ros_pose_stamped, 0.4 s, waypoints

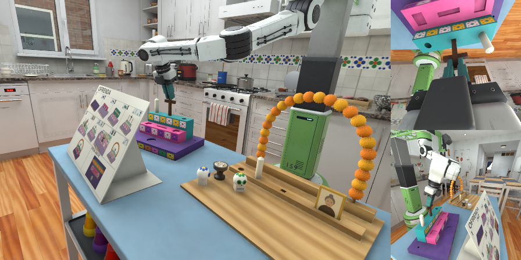R 668 -401 219, -37 -7 -93, 19 -98 0, 13. Base. Camera 1300 370 375, -69 -65 -30, -70 71 6
pose: {position: {x: 0.6680, y: -0.4012, z: 0.2194}, orientation: {x: 0.977, y: 0.092, z: -0.192, w: 0.016}}
gripper: {position: 0.0127}
base: {forward: 0.0000, left: 0.0000, turn_left: 0.000}

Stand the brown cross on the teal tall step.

pose: {position: {x: 0.6682, y: -0.4012, z: 0.2160}, orientation: {x: 0.977, y: 0.092, z: -0.192, w: 0.016}}
gripper: {position: 0.0000}
